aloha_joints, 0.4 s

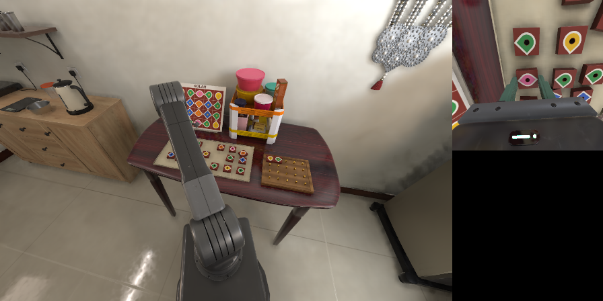R joints -18 69 51 0 61 124, 719 152 28, 0 0 -100, -96 27 0, 43. Torso joints 470. Base. Camera -87 -8 734, 70 -8 -71, -11 -99 0
[-0.323, 1.198, 0.884, 0.002, 1.057, 2.164, 0.39, 0.470, 0.000, 0.000, 0.000]

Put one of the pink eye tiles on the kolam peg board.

[-0.309, 1.118, 0.918, 0.001, 1.105, 2.120, 0.32, 0.470, 0.000, 0.000, 0.000]
